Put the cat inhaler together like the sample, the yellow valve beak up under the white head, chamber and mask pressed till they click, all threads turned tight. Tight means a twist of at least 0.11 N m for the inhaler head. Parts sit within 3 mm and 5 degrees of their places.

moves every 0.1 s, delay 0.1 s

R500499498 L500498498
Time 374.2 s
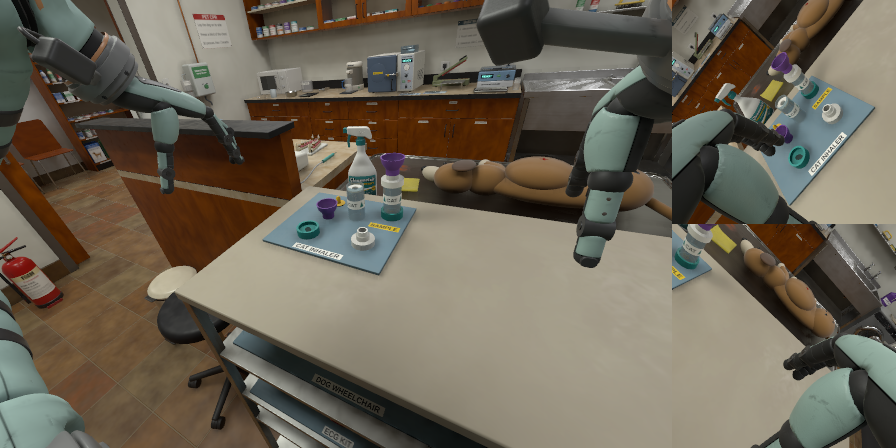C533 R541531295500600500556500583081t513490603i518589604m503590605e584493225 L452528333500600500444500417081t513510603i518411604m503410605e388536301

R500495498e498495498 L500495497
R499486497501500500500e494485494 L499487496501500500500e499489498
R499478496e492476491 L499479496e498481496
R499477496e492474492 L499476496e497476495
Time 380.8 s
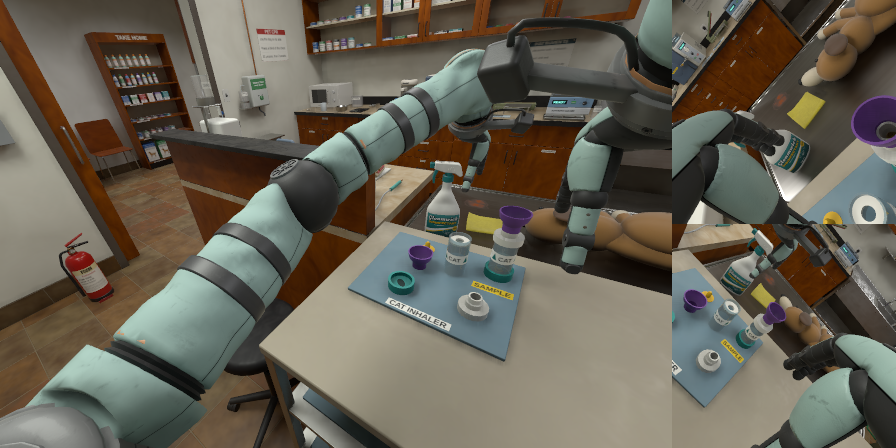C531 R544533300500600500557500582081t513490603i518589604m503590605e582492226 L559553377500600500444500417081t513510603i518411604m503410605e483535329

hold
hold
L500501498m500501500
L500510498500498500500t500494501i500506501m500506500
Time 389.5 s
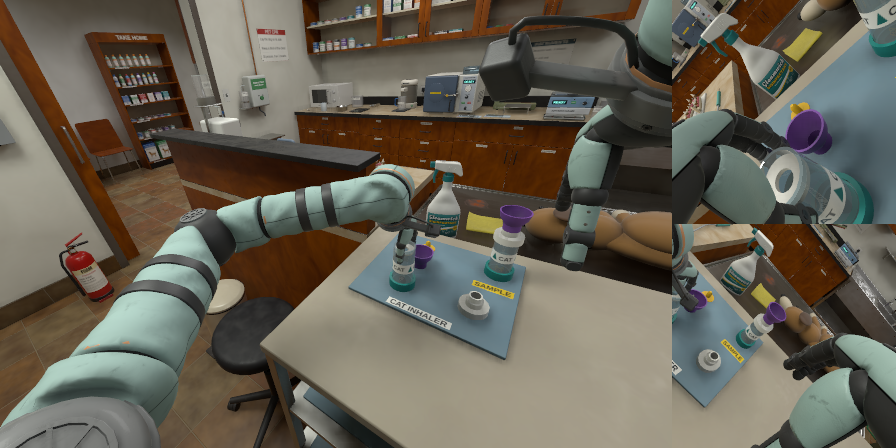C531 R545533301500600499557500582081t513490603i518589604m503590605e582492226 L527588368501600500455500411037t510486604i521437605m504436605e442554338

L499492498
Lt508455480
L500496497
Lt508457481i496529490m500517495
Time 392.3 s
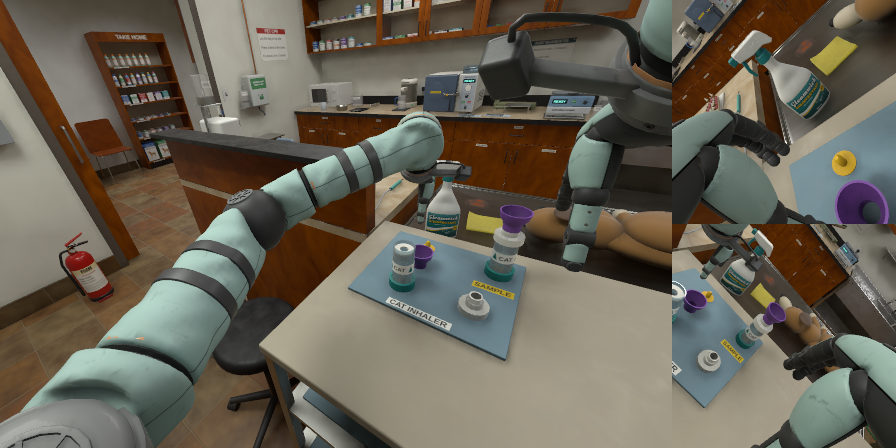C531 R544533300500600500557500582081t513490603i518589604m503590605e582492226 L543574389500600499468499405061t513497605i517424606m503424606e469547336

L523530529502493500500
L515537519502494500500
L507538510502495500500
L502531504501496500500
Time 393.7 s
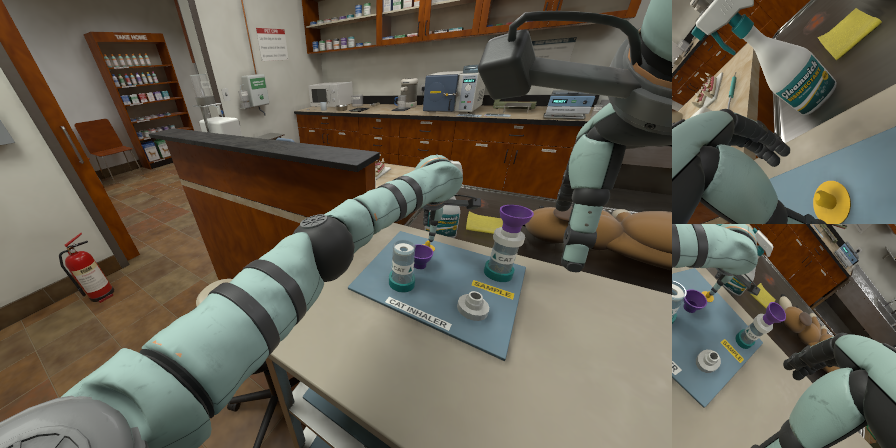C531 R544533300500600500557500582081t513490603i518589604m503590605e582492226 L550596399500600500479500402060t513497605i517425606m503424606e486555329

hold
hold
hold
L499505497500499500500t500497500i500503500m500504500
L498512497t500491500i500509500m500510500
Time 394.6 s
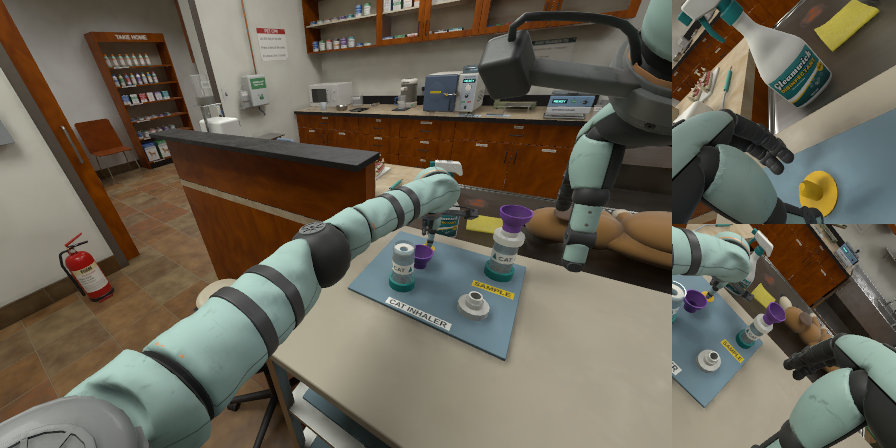C531 R544533300500600500557500582081t513490603i518589604m503590605e582492226 L550603399500600500480500402036t513486605i517436606m503437606e486560329

L499503497t500497500
L499499497t500498499i500503499m500502499
Lt500493499i500505499m500503499
Lt500499500i499500500m500500499
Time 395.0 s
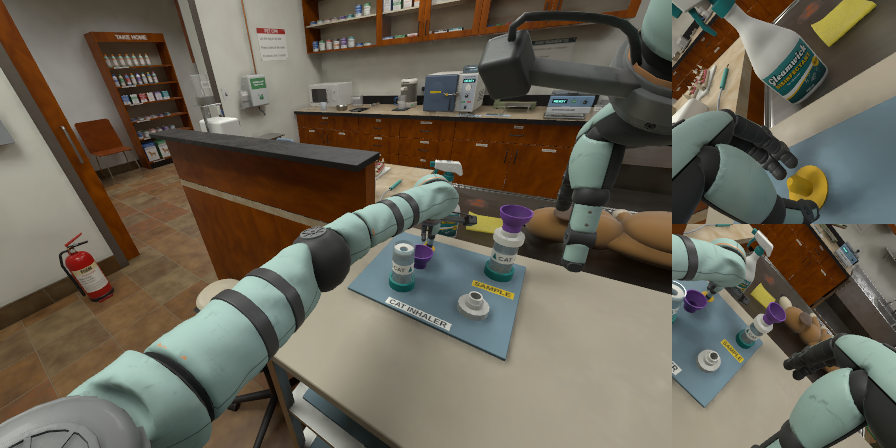C531 R544533300500600500557500582081t513490603i518589604m503590605e582492226 L550605399500600500480500402027t513481604i518442605m503441605e486560329

Lt500499500i500502500m500502500
Lt500497500i500504500m500504500
L499499498t500496500m500504501
Lt500496500i500504500m500504500
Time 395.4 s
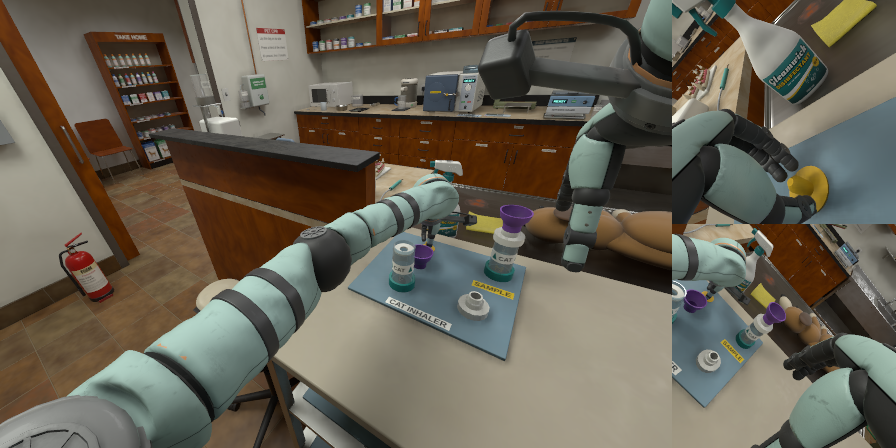C531 R544533300500600500557500582081t513490603i518589604m503590605e582492226 L550605399500600500480500402019t513477604i518446605m503445605e486560329

Lt500496500i500504500m500504500
Lt500496500i500504500m500505500
Lt500496500i500504500m500505500
Lt500496500i500504500m500505500
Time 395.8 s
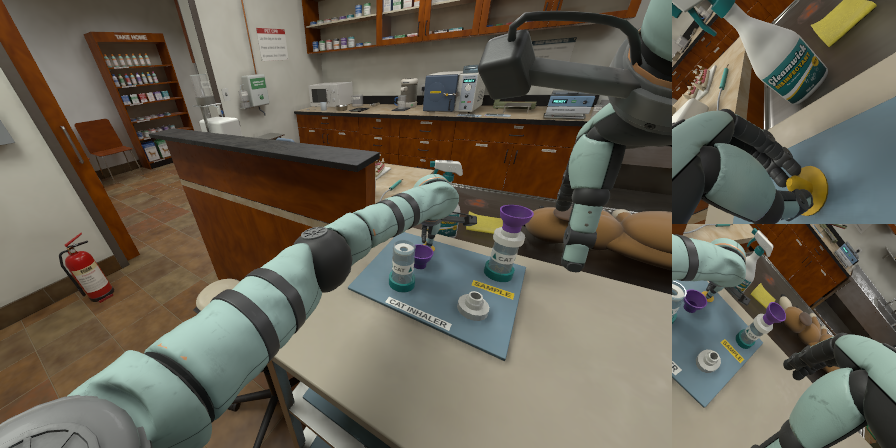C531 R544533300500600500557500582081t513490603i518589604m503590605e582492226 L550605399500600500480500402010t513473604i518450605m503451605e486560329

Lt499496500
Lt500498499i500501499m500500499
Lt500493498i500504498m500501499
L498497497t501489496i499507497m500502498
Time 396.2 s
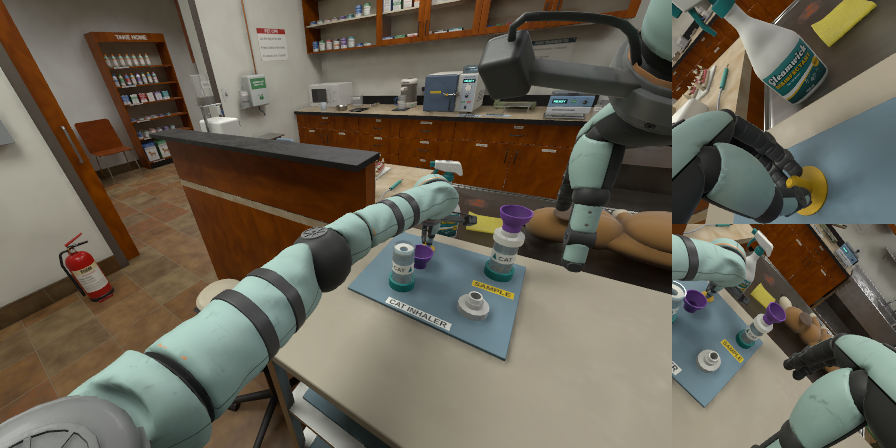C531 R544533300500600500557500582081t513490603i518589604m503590605e582492226 L550605399500600500480500402008t513471604i518451605m503452605e486560329

L498490497m500503499
L499480497499500500500t502489497i499508498m500504499
L497466495498500500500i500509497
L494456492497500501500e498476502
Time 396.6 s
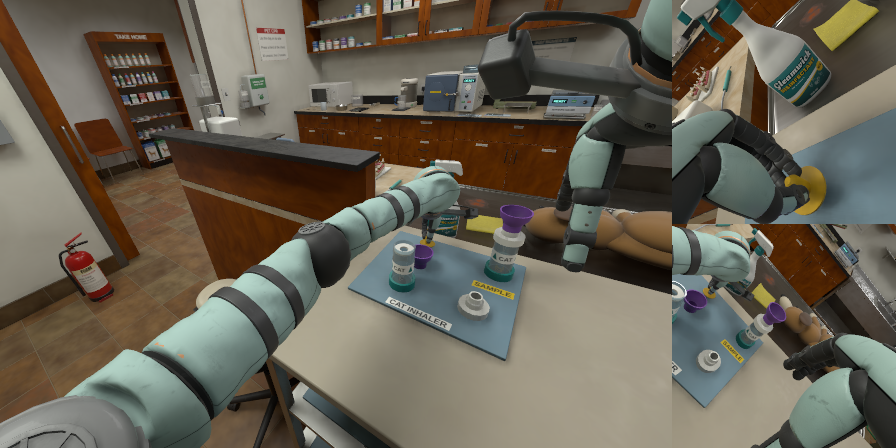C531 R544533300500600500557500582081t513490603i518589604m503590605e582492226 L549595398500600498480498402005t513470604i518451605m503453605e485557330

L490453486496500501500t501490496
L486456480496500501500t501488495i499509496
L480463474496500501500t502486494i499510496m501503498
L475471468496500501500t502485494i499511496m501504498
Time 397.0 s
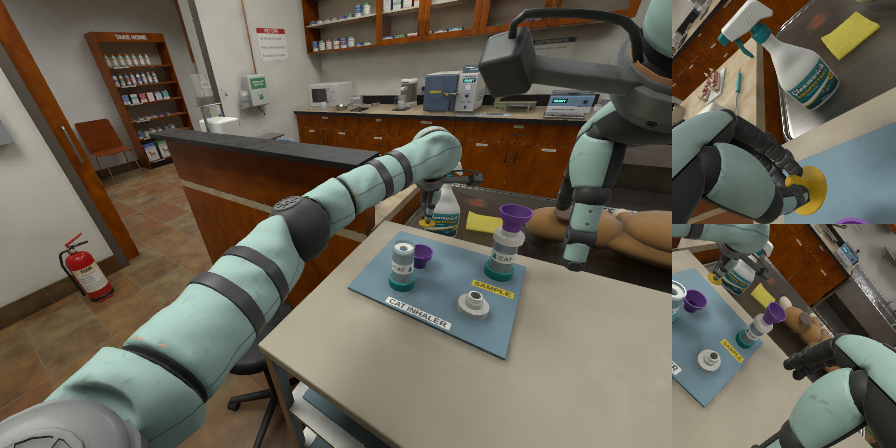C531 R544533300500600500557500582081t513490603i518589604m503590605e582492226 L542578389498600493480493402005t513470604i518451605m504454604e475548334

L473480464495500501500
L472487463495500501500t502486495m500504498e463492507
L473494464495500501500
L476500467495500501500
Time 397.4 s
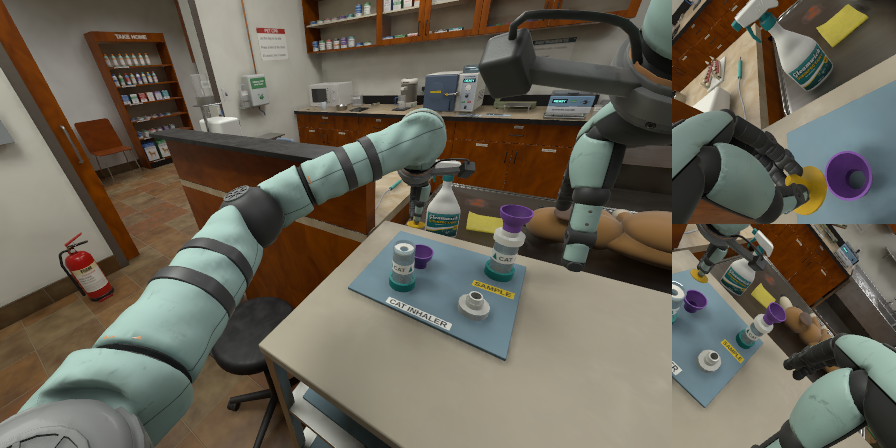C531 R544533300500600500557500582081t513490603i518589604m503590605e582492226 L532574376498599488480488403005t513469604i518451605m504454604e458545337

L483503475
L489503484497500501500
L495502492
Lt502488496i499510496m500503499
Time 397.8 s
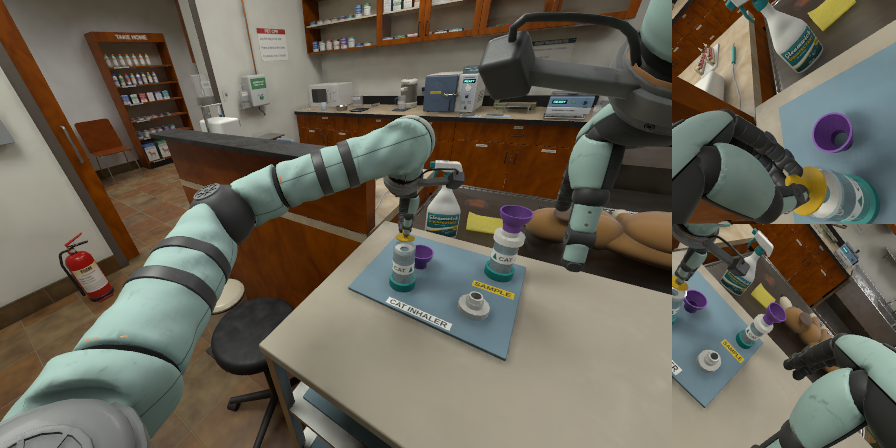C531 R544533300500600500557500582081t513490603i518589604m503590605e582492226 L527575368497599484480484403005t513470604i518452605m503454604e451545338

L500499498t502491497i499508497m500502499
hold
L499499498
L499503499501499498500
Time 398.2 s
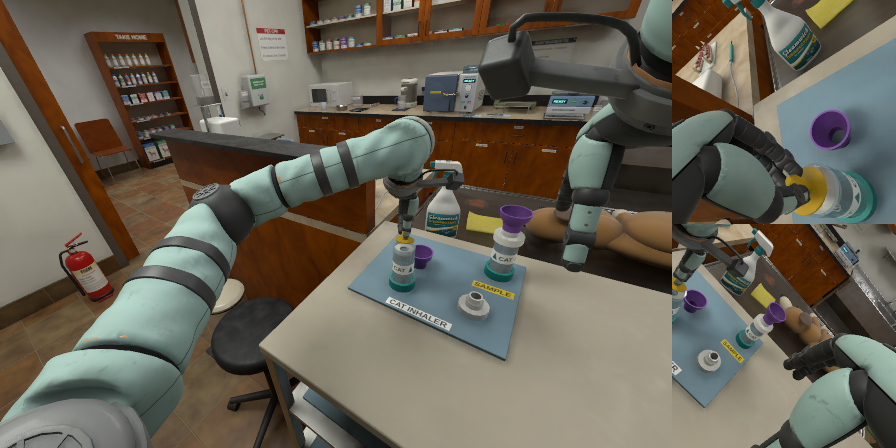C531 R544533300500600500557500582081t513490603i518589604m503590605e582492226 L527575368497599484480484403005t513470604i518451605m503454604e451545338

L499506499502499496500
L499506498
L500505499
L501502501
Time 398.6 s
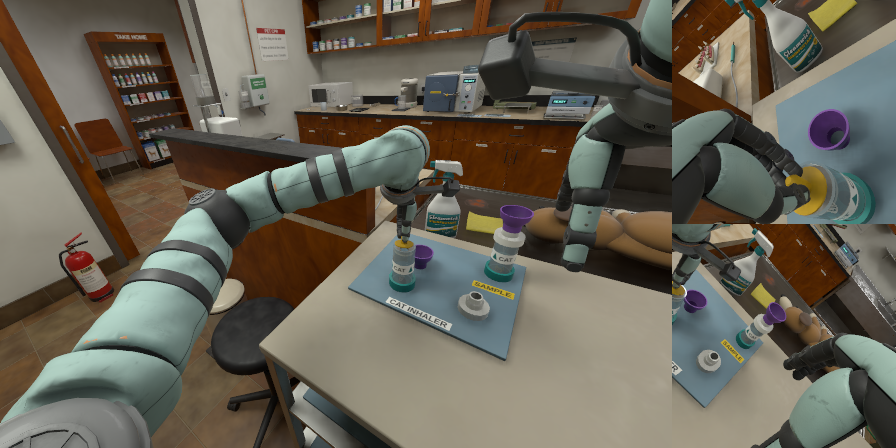C531 R544533300500600500557500582081t513490603i518589604m503590605e582492226 L526579369500599485480486403005t513470604i518451605m503454604e449547338

L501500502501500499500
L501499500506500498500
L500500497511500498500
L498503494513500498500
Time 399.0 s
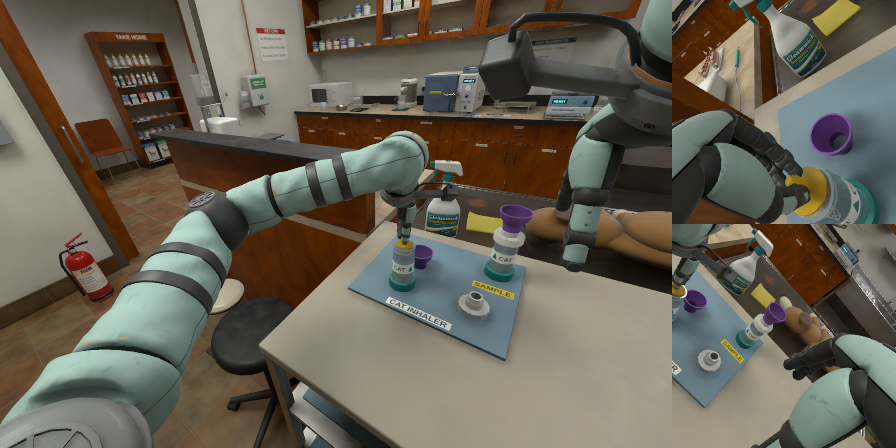C531 R544533300500600500557500582081t513490603i518589604m503590605e582492226 L527580369502600494480494402005t513470604i518451605m503454604e448548338

L498504492513500497500
L499502494508500498500
hold
hold
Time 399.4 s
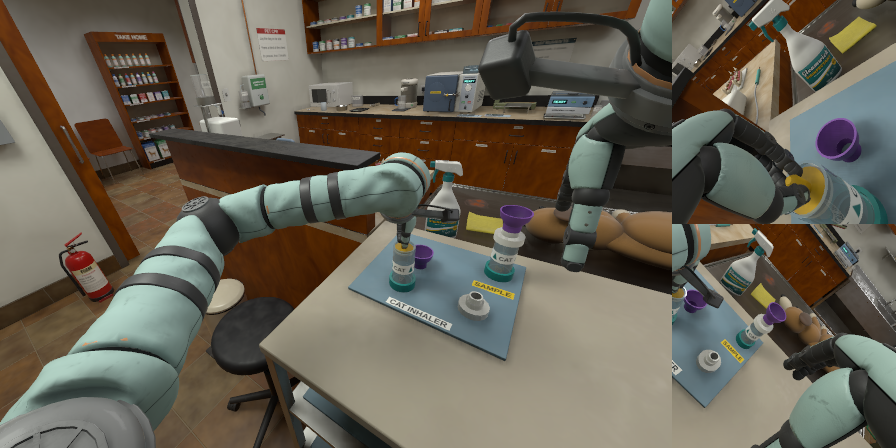C531 R544533300500600500557500582081t513490603i518589604m503590605e582492226 L526581368505600506480507402005t513470604i518451605m503454604e445550338

hold
hold
hold
L501498499
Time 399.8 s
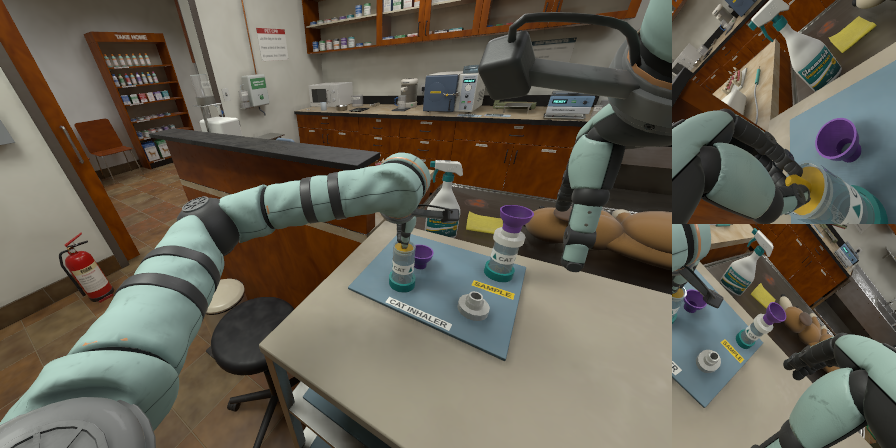C531 R544533300500600500557500582081t513490603i518589604m503590605e582492226 L526581368505600506480507402005t513470604i518451605m503454604e445550338

hold
hold
hold
Lt500495499i500504499m500501500
Lt500499500i500501500m500501500
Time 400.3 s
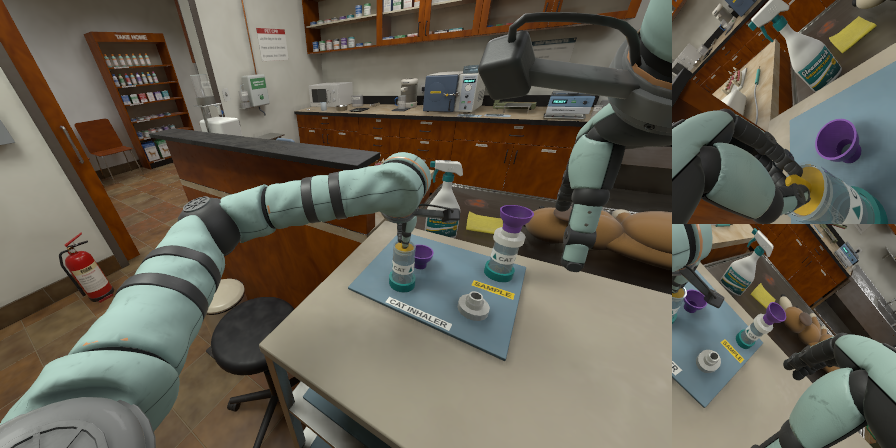C531 R544533300500600500557500582081t513490603i518589604m503590605e582492226 L527581368505600506480507402005t513470604i518451605m503454604e445550338

Lt500501500i500499500m500499500
Lt500501500i500498500m500498500
L500498498t500502500i500498500m500497500
Lt500503500i500497500m500497500
Lt500504500i500496500m500496500
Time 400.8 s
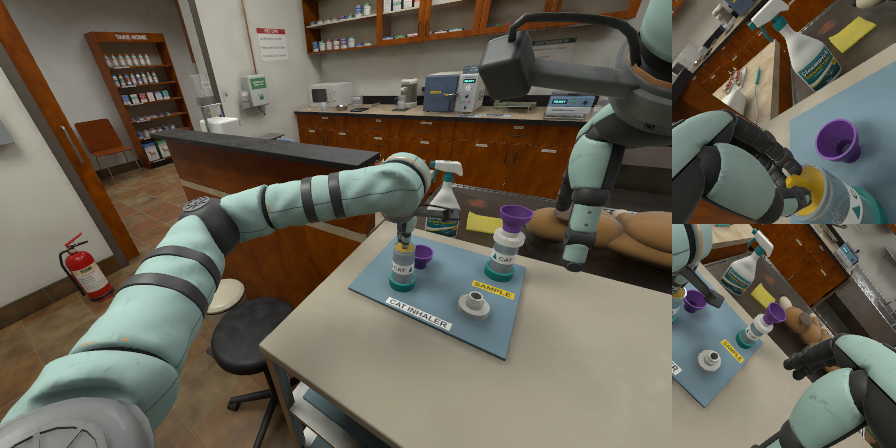C531 R544533300500600500557500582081t513490603i518589604m503590605e582492226 L527581368505600506480507402010t513472604i518449606m503451605e445550338

L500498499t500503500m500495500
hold
Lt500501500m500497501
hold
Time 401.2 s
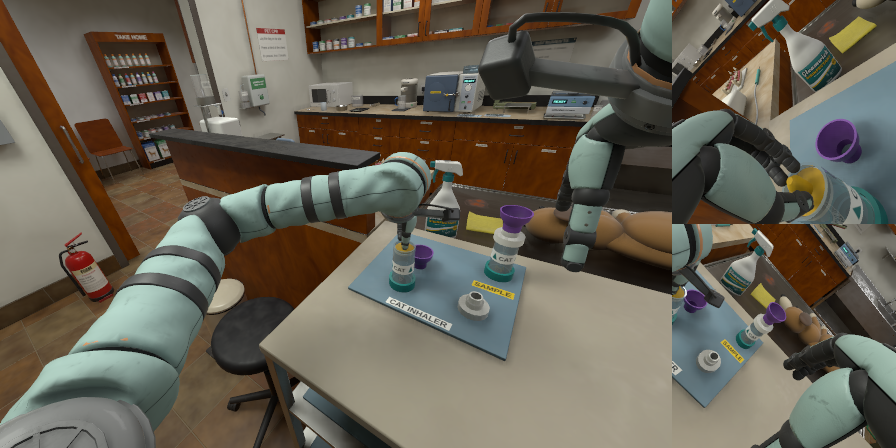C531 R544533300500600500557500582081t513490603i518589604m503590605e582492226 L527581368505600506480507402018t513476604i518445606m503446605e445550338

hold
Lt500501500m500499500
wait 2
R507499494 L500492498t500505500i500495500m500495500
R514499489 L501486498t500511500i500489500m500489500
R519498485 L504483496t500516500i500484500m500485500
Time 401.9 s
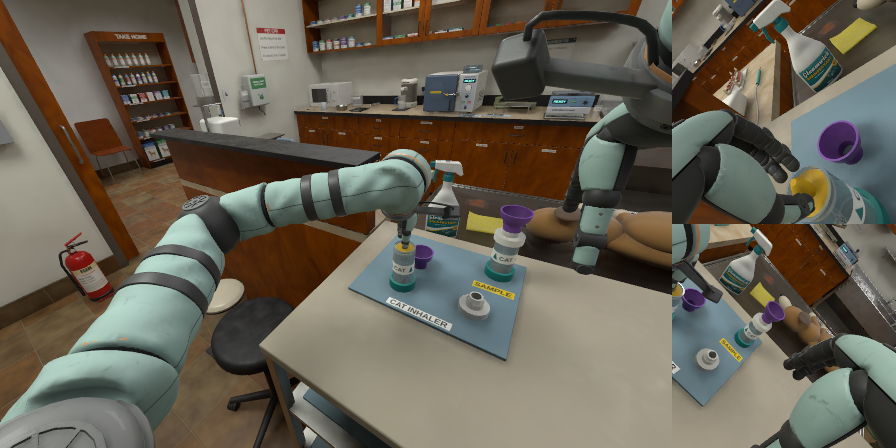C531 R547533298500600500557500582081t513490603i518589604m503590605e585492223 L527578368505600506480507402028t513480604i518441606m503440605e446548338

R521498484 L509482492t500518500i500482500m500482500
R517499486 L522488483499500501500t500516500i500484500m500485500
R511499490 L535496475498500502500
R506499495 L541504472
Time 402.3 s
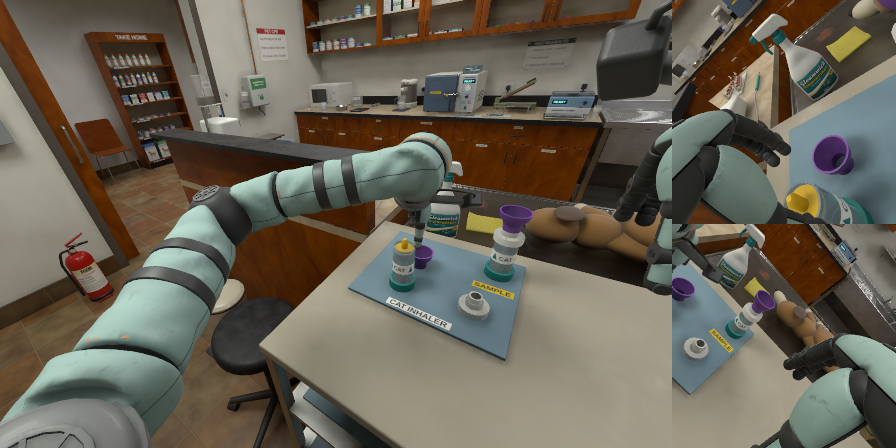C531 R554533294500600500557500582081t513490603i518589604m503590605e590494217 L536574362503600504480505402066t513499604i518421606m503422606e456545338

L541510472499500501500
L537518474499500501500
L533524476498500501500
L525529481
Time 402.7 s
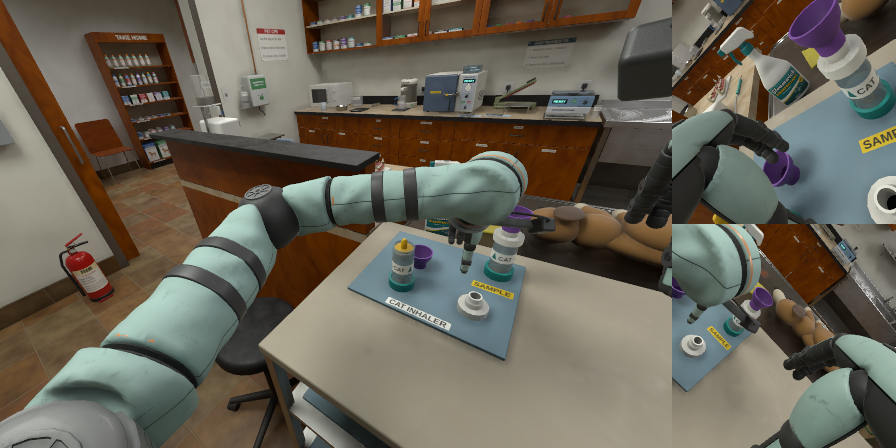C531 R555533293500600500557500582081t513490603i518589604m503590605e590494217 L554584350501600502480502402069t513501604i518420606m503420605e473547335

L517531486499500501500
L509526493
L502518497
L499509498
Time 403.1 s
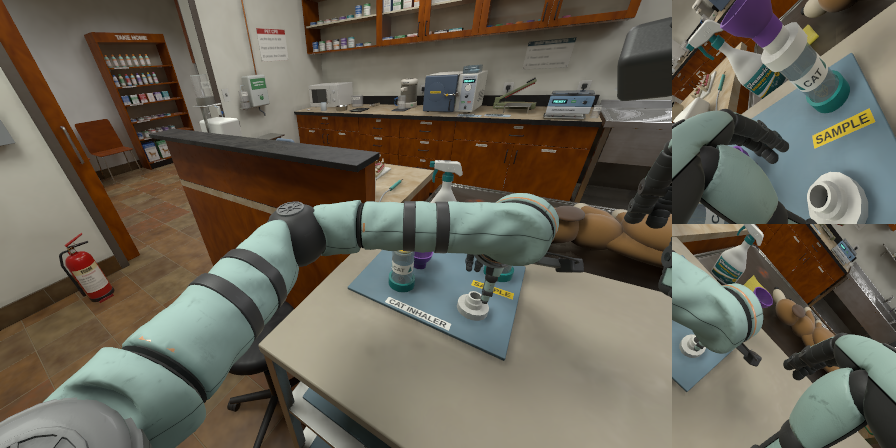C531 R555533293500600500557500582081t513490603i518589604m503590605e590494217 L558595347500600501480501402069t513501604i518420606m503420605e478553333

hold
hold
hold
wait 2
R499497499 L499498500
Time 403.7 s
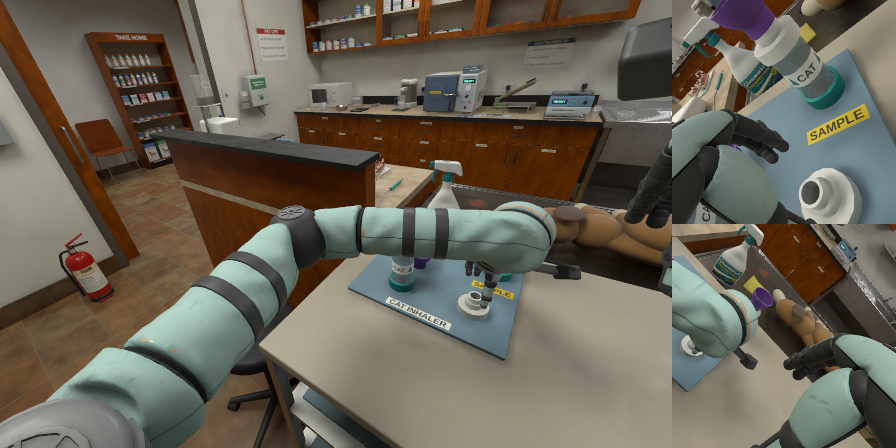C531 R555533293500600500557500582081t513490603i518589604m503590605e590494217 L558595347500600501480501402069t513501604i518420606m503420605e478553333

R498497498
L499498500
hold
hold
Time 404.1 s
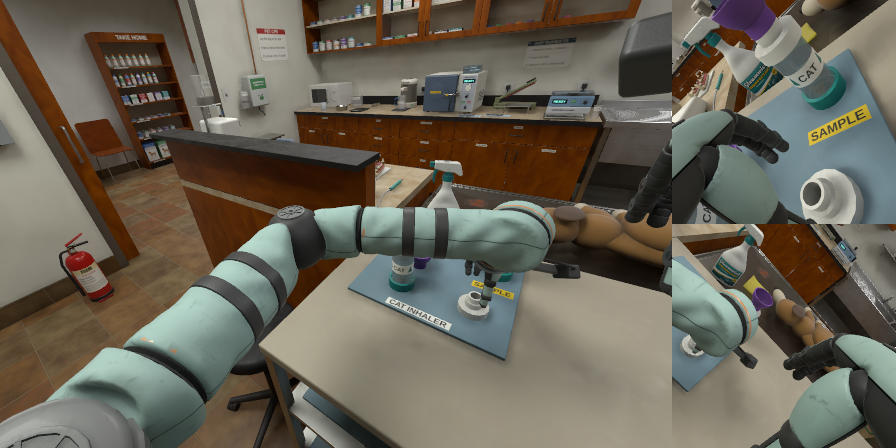C531 R554533293500600500557500582081t513490603i518589604m503590605e590494217 L558595348500600501480501402069t513501604i518420606m503420605e478553333

L499508498499501500500
L499517498
L499521498
L498521499
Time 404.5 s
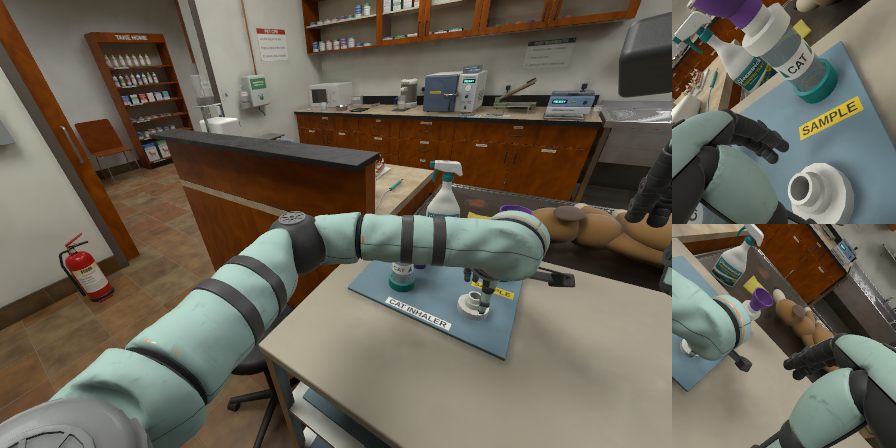C531 R554533293500600500557500582081t513490603i518589604m503590605e590494217 L557601347500600500479500402069t513501604i518420606m503420605e478557333

L499516499
L499510499
L499504498
hold
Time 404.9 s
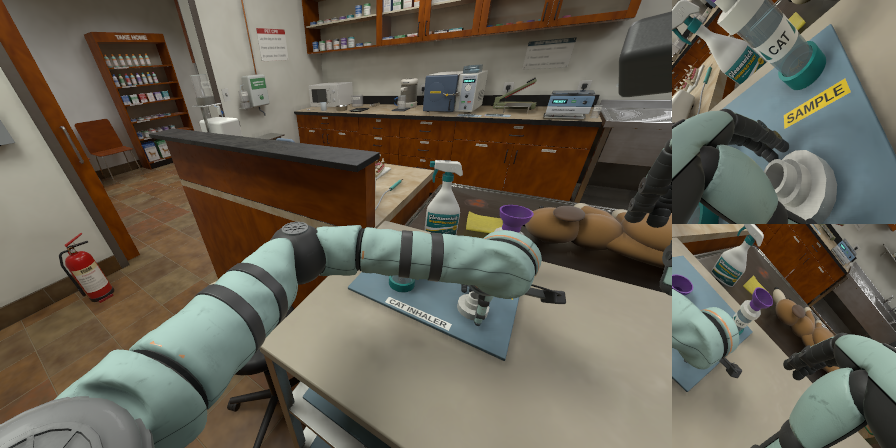C531 R554533293500600500557500582081t513490603i518589604m503590605e590493217 L557607347500600500479500402069t513501604i518420606m503420605e477560333

L500499499
hold
Lt500496500i499501500m500502500
Lt500491500i499507500m500508500
L499499499t500487500i500510500m500512500
